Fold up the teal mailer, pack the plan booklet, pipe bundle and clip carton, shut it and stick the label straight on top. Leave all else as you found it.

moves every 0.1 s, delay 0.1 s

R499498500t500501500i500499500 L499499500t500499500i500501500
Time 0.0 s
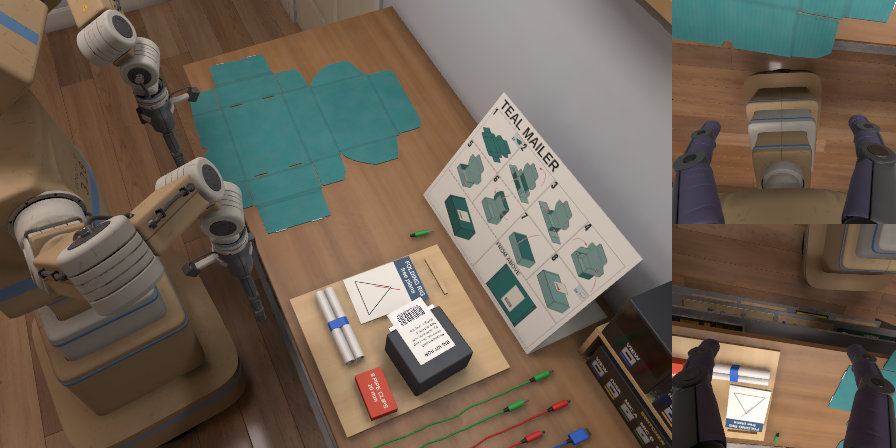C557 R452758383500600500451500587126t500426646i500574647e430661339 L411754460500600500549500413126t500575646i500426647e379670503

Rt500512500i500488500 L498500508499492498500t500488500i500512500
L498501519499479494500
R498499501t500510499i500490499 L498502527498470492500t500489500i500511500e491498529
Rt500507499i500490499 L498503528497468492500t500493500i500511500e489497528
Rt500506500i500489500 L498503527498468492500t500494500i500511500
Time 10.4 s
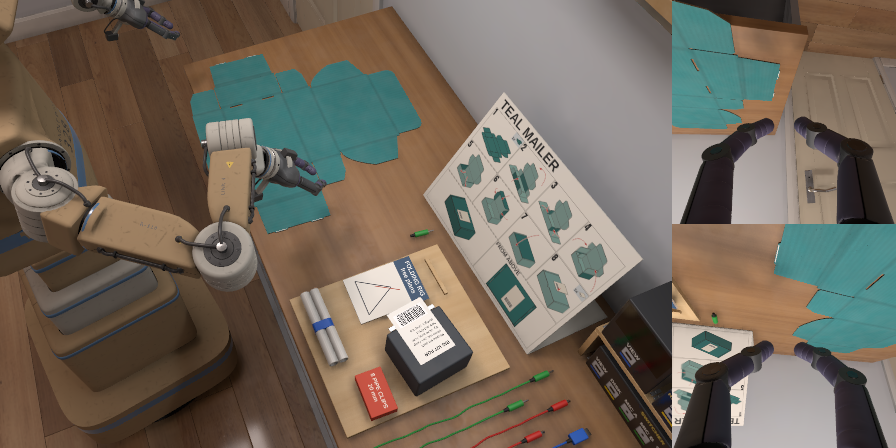C557 R485762446556574536446500584020t500481646i500518647e452712370 L397757556556574536446500584020t500519646i500482647e336684573

R506527516500509500500e506504526 L536516504500504500500
R510534520500511500500e506504533 L546520507500505500500
R510533519500511499500e505504534 L545520507500506499500
R509532518500511499500e502511535 L543519505500506499500
R507530517500510499500e500515533 L544519505500506499500
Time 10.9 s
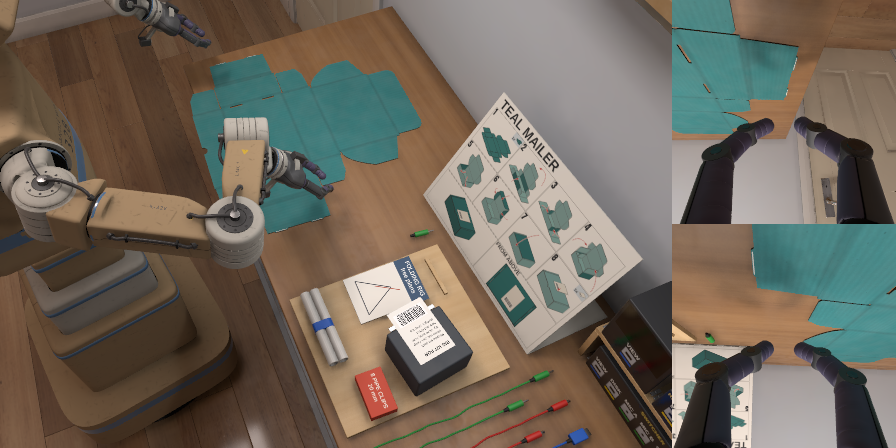C557 R489775453561575527459500591020t500481646i500518647e455713382 L415765559558575532452499588020t500519646i500482647e341692573

R504519510500506499500 L545519505500506499500
L544520505500506498500
R499499500 L544519505500506498500
R498498500 L544519506500506499500
L545520506500506499500
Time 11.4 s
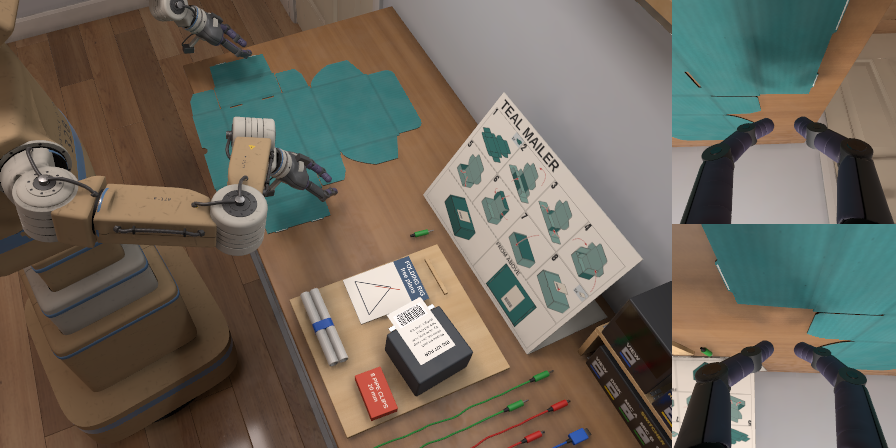C557 R492784458564574521468501595020t500481646i500518647e455718391 L439776562561575526461500592020t500519646i500482647e351703568

L542518504500506499500
L526511502
hold
hold
hold
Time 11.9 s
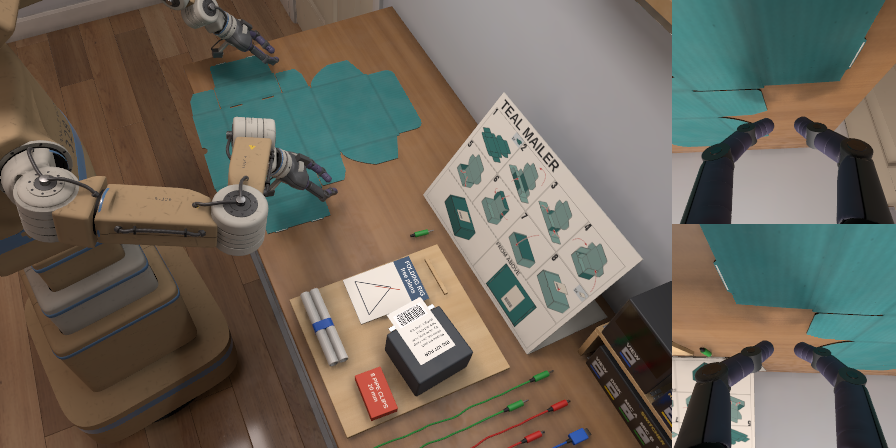C557 R492784458564574522467500595020t500481646i500518647e455718391 L456784564563575522467500595020t500519646i500482647e361710559

R499507500 L499507500
R499515500 L499516500e504509494
R499519500 L499520500
R498517500 L499517500
R498510500 L498510500
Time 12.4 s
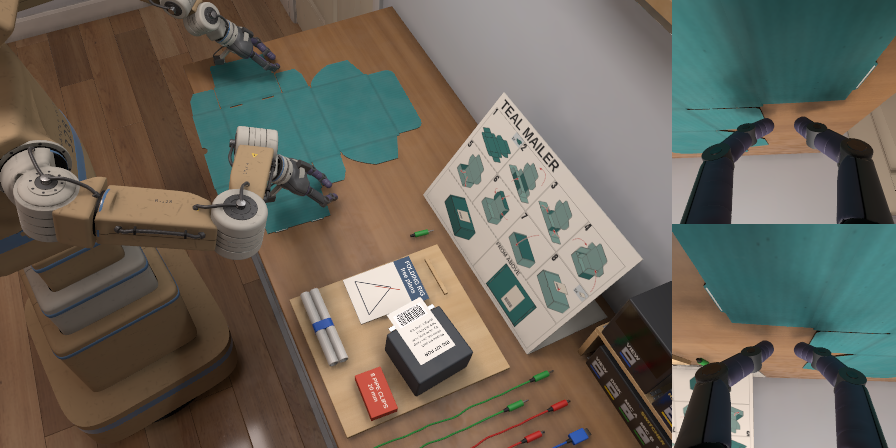C557 R492790458564574521468501595020t500481646i500518647e454721390 L456790564563575522467500595020t500519646i500482647e361713558

R498502500 L498502500
hold
L498501500
R497500499500500501500 L496501499500500500500
R488500496 L484500495
R477500492500499500500 L471500490500499500500
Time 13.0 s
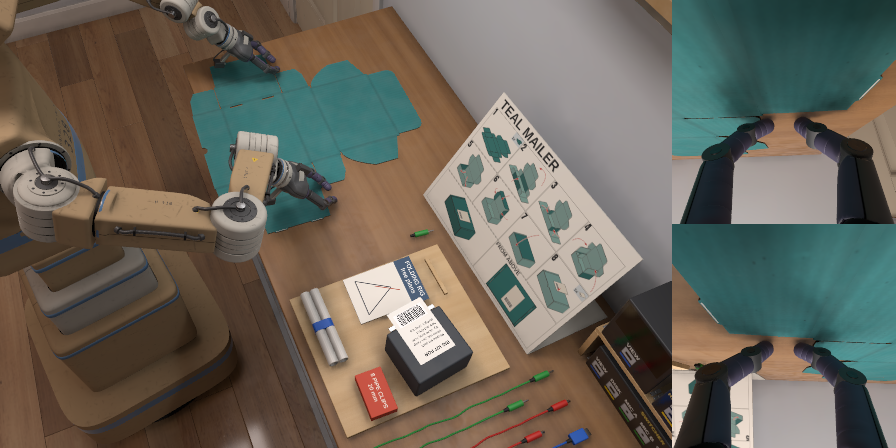C557 R492792458564574522468500595020t500481646i500518647e454722390 L456792564564574522467500595020t500518646i500482647e361714558

R471500491500498500500 L465500487500498500500i500499500
R470500491500498501500 L464500487500498501500
R472500491500498501500i500501500e499502502 L466500487500498501500e486496512
R472499491499498501500e501498507 L466500487499498501500e487496510
R471499491499498501500e502494512 L465500487499498501500
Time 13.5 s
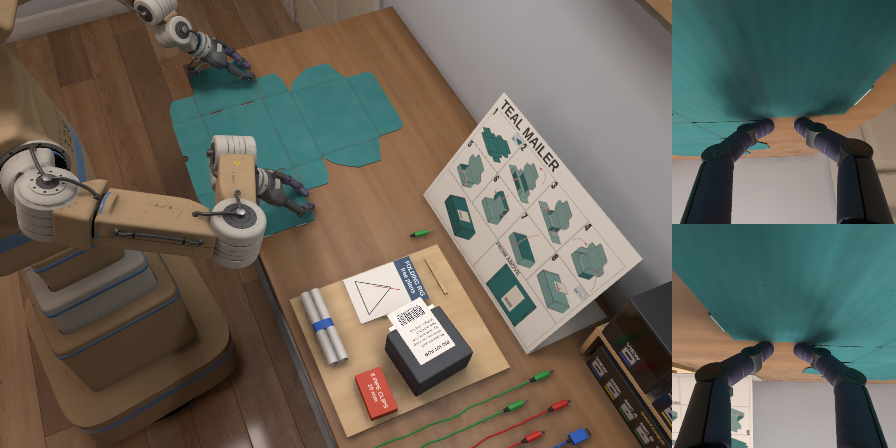C557 R479792454563574524465500594020t500481646i500517646e453724388 L440792558563574524465500593019t500519646i500483646e352713567

R473499492499498500500e502491516 L467500488
R483499494i500502501e503492512 L478500492
hold
hold
hold
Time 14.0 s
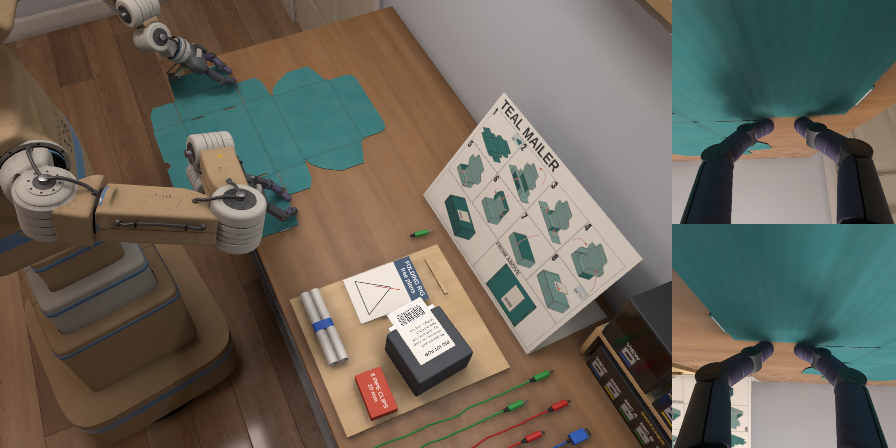C557 R469792451562574525462500593020t500481646i500518646e454721393 L428792554563574525463501593020t500519646i500482646e347712570

R498479505501502503500t500487500i500515501e505467514 L496478497497500500500t500506500i500493500
R497461510502504506500t500471499i500531499e506441522 L492459495493500500500t500507500i500492500
R491465519505508513500t500474499i500526499e500443519 L480463489483499499500t500504500i500495500
R482483530508513521500t500486499i500514499e497460518 L466480480473499498500i500499500
R478494537510515525500t500498500e495475516 L458490476468500497500
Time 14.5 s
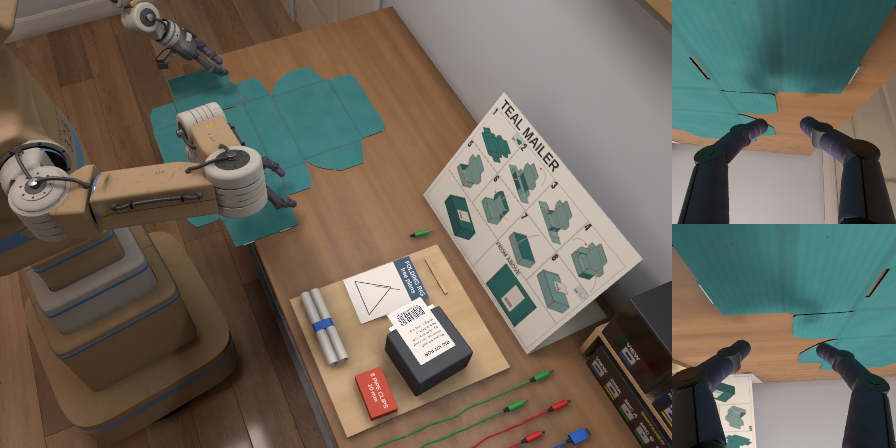C557 R467782457554580525471490595072t500455646i500543646e455704400 L422781550563577512462517591032t500524646i500476646e341706574

R478497538510515526500e497489512 L457492475467500497500i500501500
R479498537511515527500 L459492474467500497500
R479499536511516527500 L459493473467500496500
R479499536511516527500i500499500 L458495469467501496500
R479499536512515526500 L458497463468501496500
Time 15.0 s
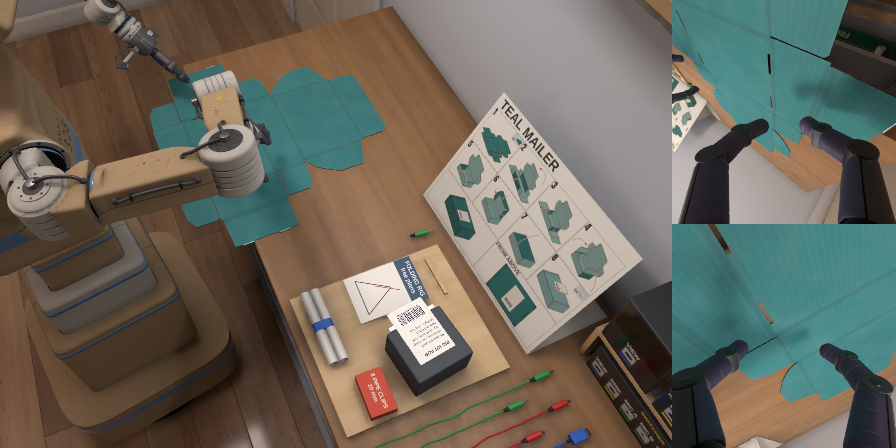C557 R455782477520593530510468594073t500456646i500545646e454699406 L400778535567567470463566565031t500524646i500477646e309711582

R480500535512515525500 L464502456473500497500
R480501535512515526500 L470508450478500498500
R480501535511515526500 L475513448482500498500
R479501535511516526500e496524506 L478518450485500498500e505527494
R479500534512516526500e495526505 L485530466490500498500e511529494
